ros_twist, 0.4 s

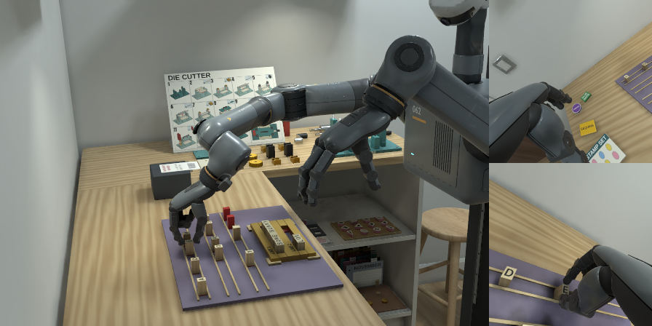R 691 -77 871, 0 0 -100, 94 -35 0, 7, tips 17 30 124, 25 63 126, 6 44 75, -13 40 66. L 504 337 1111, 0 0 -100, -100 0 0, 96, tips 17 13 122, 29 -106 123, 6 -107 125, -18 -107 121. Camera 875 1169 1449, -24 -92 -31, -96 26 -4

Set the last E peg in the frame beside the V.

right_twist: {linear: {x: 0.001, y: 0.000, z: -0.019}, angular: {x: 0.00, y: 0.00, z: 0.00}}
right_gripper: {position: 0.000}
right_thumb: {thumb_x: 0.002, thumb_y: 0.012, thumb_z: -0.004}
right_index: {index_x: -0.002, index_y: -0.016, index_z: -0.006}
right_middle: {middle_x: 0.000, middle_y: 0.000, middle_z: -0.005}
right_ring: {ring_x: 0.000, ring_y: -0.001, ring_z: -0.004}
left_twist: {linear: {x: 0.000, y: 0.000, z: 0.000}, angular: {x: 0.00, y: 0.00, z: 0.00}}
left_gripper: {position: 0.096}
left_thumb: {thumb_x: 0.000, thumb_y: 0.000, thumb_z: 0.000}
left_index: {index_x: 0.000, index_y: 0.000, index_z: 0.000}
left_middle: {middle_x: 0.000, middle_y: 0.000, middle_z: 0.000}
left_ring: {ring_x: 0.000, ring_y: 0.000, ring_z: 0.000}
